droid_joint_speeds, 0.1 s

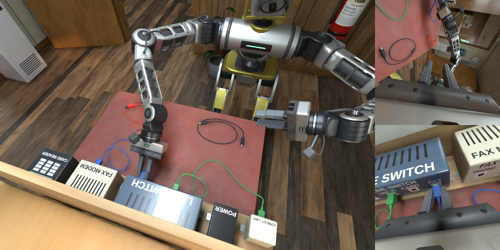R joints 104 40 -119 80 -120 38 62, 681 -258 55, 76 0 -65, 0 -100 0, 17. L joints 90 46 -76 88 -31 65 28, 469 61 223, -11 -93 -34, -4 -34 94, 27. Torso joints 224. Base. Camera 867 -15 702, -53 -21 -82, -32 95 -4

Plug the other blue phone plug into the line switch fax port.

[-0.05, -0.08, 0.02, -0.19, 0.13, -0.06, -0.15, 1.00, 0.00, -0.01, 0.00, -0.02, 0.00, 0.01, 0.00, 0.76, 0.000, 0.000, 0.000, 0.00]
